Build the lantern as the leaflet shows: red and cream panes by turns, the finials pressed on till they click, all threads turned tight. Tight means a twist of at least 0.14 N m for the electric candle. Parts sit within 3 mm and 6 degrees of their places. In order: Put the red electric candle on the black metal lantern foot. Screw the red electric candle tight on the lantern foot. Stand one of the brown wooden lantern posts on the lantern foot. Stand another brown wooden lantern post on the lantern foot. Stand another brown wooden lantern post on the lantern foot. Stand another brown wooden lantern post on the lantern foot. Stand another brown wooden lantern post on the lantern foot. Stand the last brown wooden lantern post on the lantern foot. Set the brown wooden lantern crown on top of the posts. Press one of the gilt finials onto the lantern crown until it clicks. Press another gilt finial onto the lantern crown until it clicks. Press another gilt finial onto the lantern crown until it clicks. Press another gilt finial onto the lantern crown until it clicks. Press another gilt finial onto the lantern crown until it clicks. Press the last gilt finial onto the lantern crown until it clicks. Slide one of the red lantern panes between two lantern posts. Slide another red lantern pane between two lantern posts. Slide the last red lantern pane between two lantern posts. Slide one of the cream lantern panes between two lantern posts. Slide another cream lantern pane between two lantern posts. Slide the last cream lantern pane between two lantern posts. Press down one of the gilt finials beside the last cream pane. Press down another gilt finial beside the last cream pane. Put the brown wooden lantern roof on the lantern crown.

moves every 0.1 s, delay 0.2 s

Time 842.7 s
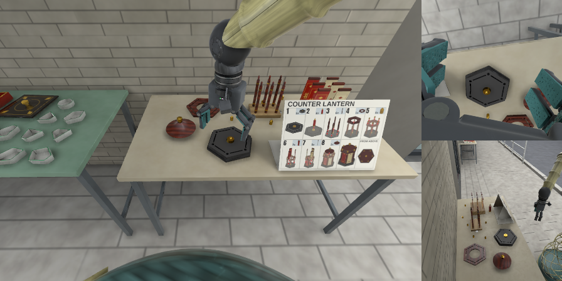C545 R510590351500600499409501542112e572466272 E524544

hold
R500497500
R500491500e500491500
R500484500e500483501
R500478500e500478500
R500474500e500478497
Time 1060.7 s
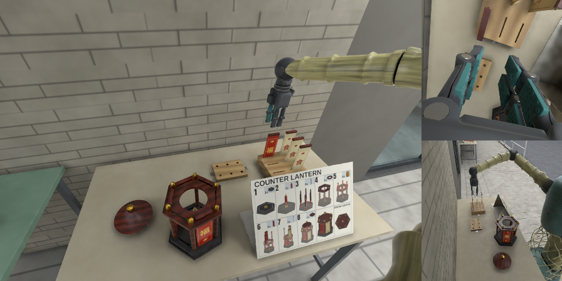C538 R577617434500600498524498403034e633532334 E485537

R506531509e498514509
R501525503501501500500
R499514499
R499503499
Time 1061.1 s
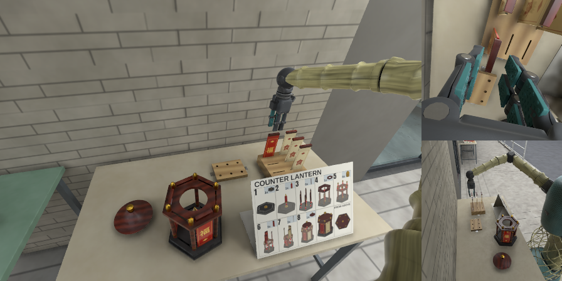C538 R581630441500600498522498403034e631538338 E485537

hold
hold
R500507500
R501513500
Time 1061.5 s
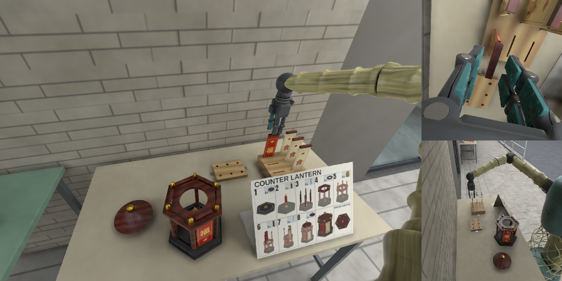C538 R581632441500600498522498402034e632538338 E485537

R500513500
R499510500
R499505500
hold
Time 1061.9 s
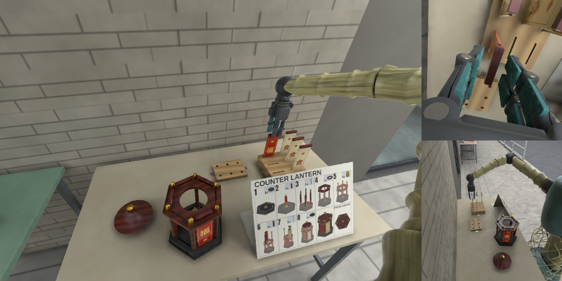C538 R582637441500600498522498402034e631540339 E485537

R500500499
R500500499500500500466
hold
hold
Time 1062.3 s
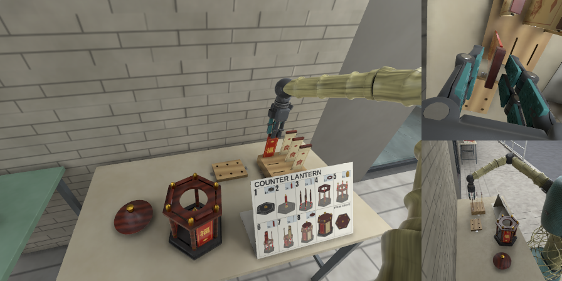C538 R582638441500600498522498402030e631540340 E485537

hold
hold
hold
R499489499
R499479499
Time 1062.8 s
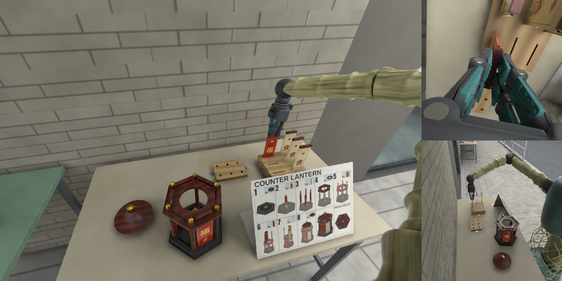C538 R582638441500600498522498402011e631540340 E485537

R499474499e501493496
R499473499e501494496
R499469500500501499500e501491495
R498463499
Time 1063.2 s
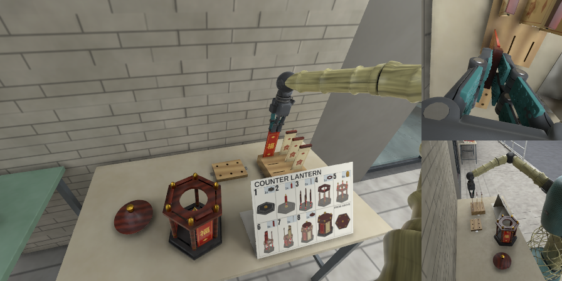C538 R582626441500600499522499402011e632537337 E485537

R493459494500503500500
R487459487500506500500
R479465479500507500500
R472471472500507501500e504486487
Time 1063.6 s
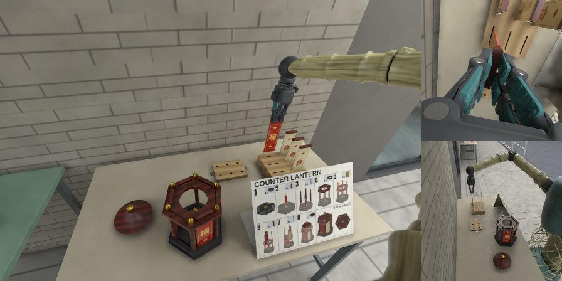C538 R578609437500600499515499401011e632530334 E485537

R468474468500508501500e505487487
R466474466500508501500e502485488
R465474466500508501500e500483488
R464474465499508501500e498484490
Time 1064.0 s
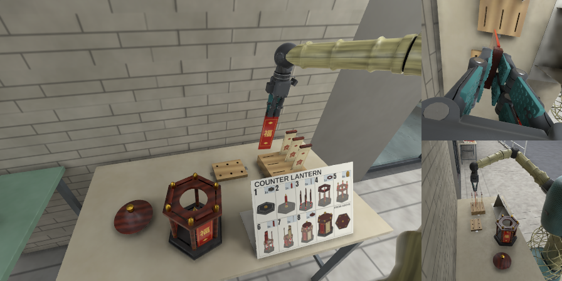C538 R564598423499600501503501400011e634523327 E485537

R464474465499508502500
R465474466500508502500
R465474466500508502500
R465474465499508501500e492481491
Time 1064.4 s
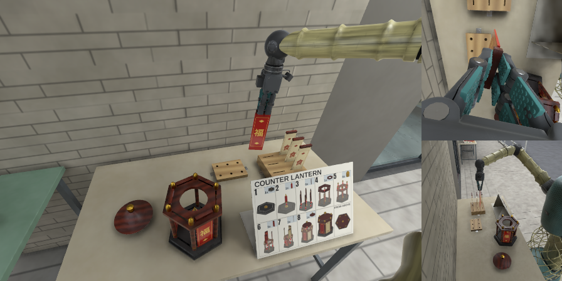C538 R550588410498600501492501400011e633515322 E485537

R465474465499508501500e491482492
R464475466499508501500e490480492
R464474466500508502500
R465474466500508502500
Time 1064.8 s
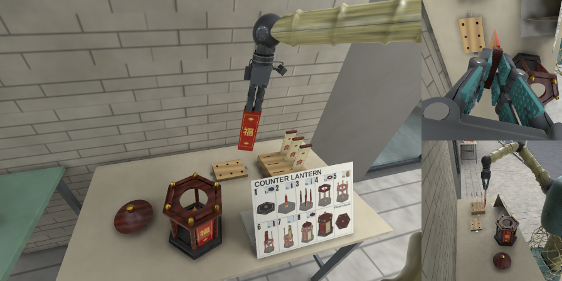C538 R535576396497600502480501402011e628506318 E485537

R465474465499508502500
R465475466499508501500e484479491
R466476467500507501500
R466479467500507502500
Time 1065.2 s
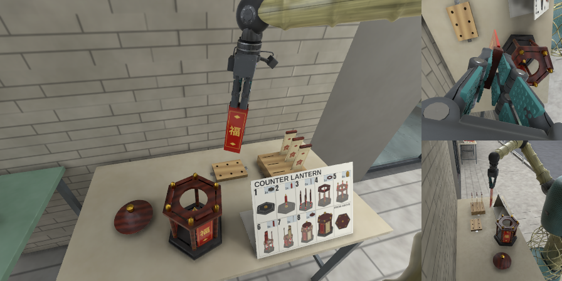C538 R520565381495600502468501405011e622495314 E485537

R467489468499507502500
R468502469499507501500e482485497
R472517474499507501500
R477530480499507502500
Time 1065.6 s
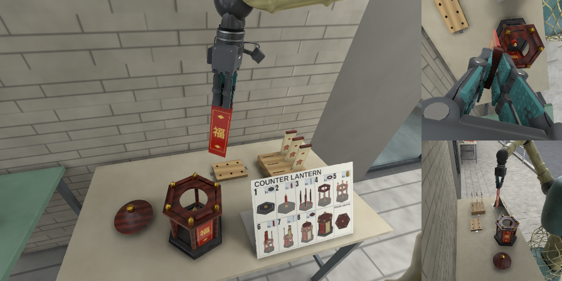C538 R506560367494600503457501409011e614486310 E485537

R486539488500506502500
R494543494500505501500e492503511
R498537498499504501500e496506512
R500528500e497505510
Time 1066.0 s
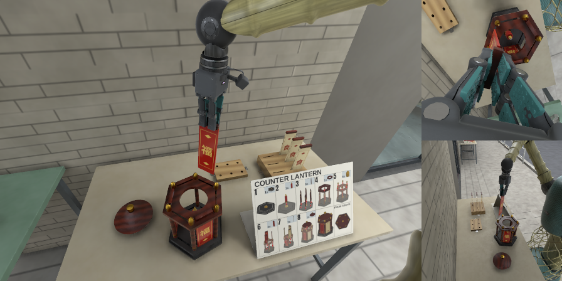C538 R499578361493600504448500414011e608484312 E485537

R500514500
hold
R499499499
hold
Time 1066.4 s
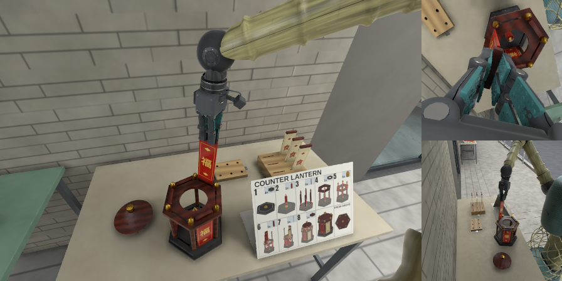C538 R499583361493600503448499415011e607486315 E485537

hold
R499502501
R499503501
R499504500
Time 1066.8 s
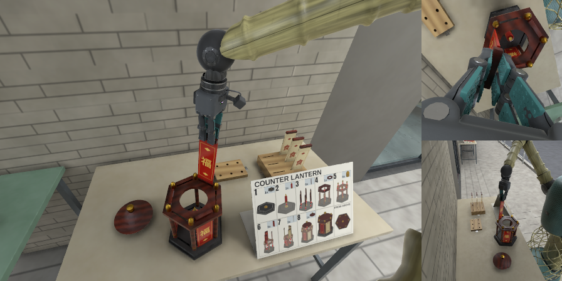C538 R499583361493600503448499415011e607486315 E485537

R500505500
R502504499
R503502498
R502501498
